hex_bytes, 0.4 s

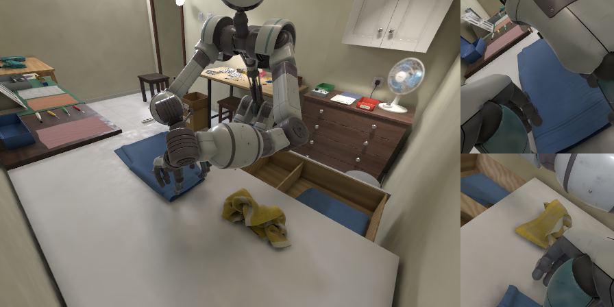R -103 514 657, 1 100 1, 76 0 -65, 45, tips 21 25 153, 30 91 155, 6 91 154. L -186 519 559, 0 100 0, 76 0 -65, 45, tips 21 -25 153, 30 -91 154, 6 -91 154. Base. Camera 736, 3 55 83, 100 -5 0

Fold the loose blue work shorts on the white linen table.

7E784B95E8008008009F480080080080080080080080080082483991D8008008009FC800800800800800800800800800800800800
